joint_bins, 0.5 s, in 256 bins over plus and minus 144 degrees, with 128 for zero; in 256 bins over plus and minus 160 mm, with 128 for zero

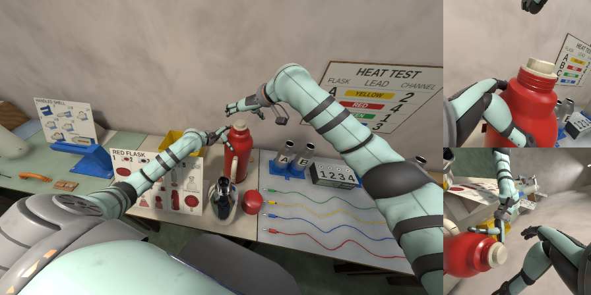R joints 77 15 -45 76 93 -80 -22, 518 128 421, 46 10 -88, -21 98 0, 81, tips 13 -23 96, 18 102 96, 3 102 97. L joints 18 35 -17 101 65 -40 63, 532 155 285, 22 -85 -47, -97 -21 -8, 81, tips 14 30 91, 18 -95 101, 4 -100 100. Torso joints 355. Base. Head 23 46. Camera 83 33 745, 61 27 -75, 39 -92 -1

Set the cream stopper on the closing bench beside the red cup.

131 125 128 122 126 129 128 255 128 128 128 128 128 128 128 128 128 128 128 128 128 128 128 128 255 128 128 128 128 128 128 128 128 128 128 128 128 128 128 128
